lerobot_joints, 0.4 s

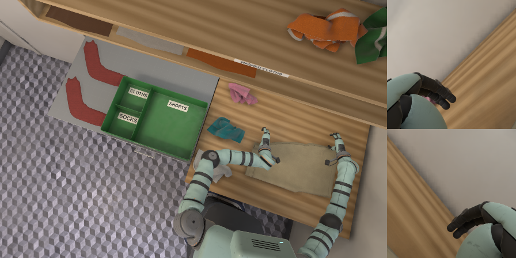R joints 54 41 -16 50 78 -40 -16, 740 -367 814, 37 9 -93, 90 22 38, 53, tips 13 7 105, 17 72 105, 3 72 105. L joints 78 20 -77 79 42 -101 129, 627 -4 814, 36 8 -93, -90 -21 -37, 53, tips 13 -7 105, 18 -72 105, 3 -72 105. Torso joints 191. Base. Camera 273 281 2073, 19 8 -98, 37 -93 0
{"right_j1.pos": 53.9, "right_j2.pos": 41.5, "right_j3.pos": -16.3, "right_j4.pos": 49.7, "right_j5.pos": 78.0, "right_j6.pos": -39.6, "right_j7.pos": -16.0, "right_grip.pos": 65, "right_thumb_x.pos": 12.6, "right_thumb_y.pos": 7.0, "right_thumb_z.pos": 104.6, "right_index_x.pos": 17.4, "right_index_y.pos": 72.2, "right_index_z.pos": 105.3, "right_middle_x.pos": 3.3, "right_middle_y.pos": 72.0, "right_middle_z.pos": 105.3, "left_j1.pos": 78.5, "left_j2.pos": 19.8, "left_j3.pos": -76.7, "left_j4.pos": 78.6, "left_j5.pos": 41.7, "left_j6.pos": -100.7, "left_j7.pos": 128.6, "left_grip.pos": 66, "left_thumb_x.pos": 12.8, "left_thumb_y.pos": -6.6, "left_thumb_z.pos": 104.7, "left_index_x.pos": 17.6, "left_index_y.pos": -72.0, "left_index_z.pos": 105.3, "left_middle_x.pos": 3.3, "left_middle_y.pos": -72.1, "left_middle_z.pos": 105.5, "t1.pos": 191.0, "forward.pos": 0.0, "left.pos": 0.0, "turn_left.pos": 0.0}

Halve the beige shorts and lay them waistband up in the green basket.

{"right_j1.pos": 53.6, "right_j2.pos": 43.0, "right_j3.pos": -16.7, "right_j4.pos": 52.9, "right_j5.pos": 79.1, "right_j6.pos": -43.9, "right_j7.pos": -13.7, "right_grip.pos": 72, "right_thumb_x.pos": 12.6, "right_thumb_y.pos": 3.5, "right_thumb_z.pos": 104.6, "right_index_x.pos": 17.4, "right_index_y.pos": 75.2, "right_index_z.pos": 105.3, "right_middle_x.pos": 3.3, "right_middle_y.pos": 75.0, "right_middle_z.pos": 105.3, "left_j1.pos": 79.2, "left_j2.pos": 22.2, "left_j3.pos": -76.2, "left_j4.pos": 82.5, "left_j5.pos": 43.4, "left_j6.pos": -98.9, "left_j7.pos": 125.1, "left_grip.pos": 72, "left_thumb_x.pos": 12.8, "left_thumb_y.pos": -3.6, "left_thumb_z.pos": 104.7, "left_index_x.pos": 17.6, "left_index_y.pos": -75.0, "left_index_z.pos": 105.3, "left_middle_x.pos": 3.3, "left_middle_y.pos": -75.1, "left_middle_z.pos": 105.5, "t1.pos": 191.0, "forward.pos": -0.2, "left.pos": -0.1, "turn_left.pos": 0.0}
